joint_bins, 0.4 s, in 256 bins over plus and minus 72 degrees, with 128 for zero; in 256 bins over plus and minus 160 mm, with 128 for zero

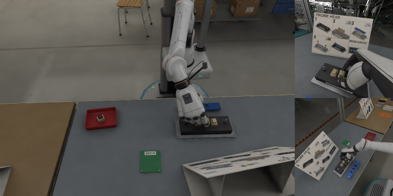R joints 18 8 117 49 43 -60, 629 -5 69, 3 48 -88, 100 -6 0, 14, tips 21 42 177, 22 90 178, 10 64 89, -14 60 80, -31 59 73. Torso joints 358. Base. Camera 1148 -279 840, -66 2 -75, 7 100 -4

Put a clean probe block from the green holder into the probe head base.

128 130 129 131 126 125 0 129 127 128 128 127 127 128 128 128 128 128 128 128 128 128 128 128 128 128
